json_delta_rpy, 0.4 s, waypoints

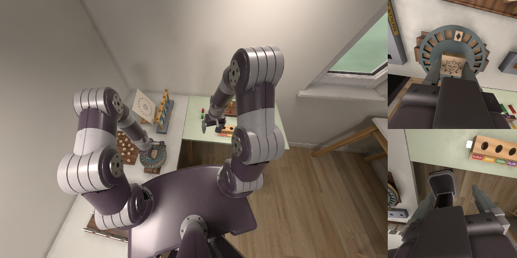R 358 -208 1008, 0 0 -100, 0 -100 0, 94. L 338 170 890, 0 1 -100, 94 -34 -1, 51. Base. Camera 9 -16 1644, 50 -12 -86, -23 -97 0

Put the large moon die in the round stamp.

{"right": {"position": {"x": -0.5, "y": -0.1, "z": 0.1}, "rotation": {"roll": 0.0, "pitch": -0.1, "yaw": 0.0}}, "left": {"position": {"x": -0.5, "y": 0.3, "z": -9.5}, "rotation": {"roll": -0.6, "pitch": -0.4, "yaw": -0.4}, "grip": 0.44}, "base": {"forward": 0.0, "left": 0.2, "turn_left": 0.0}}
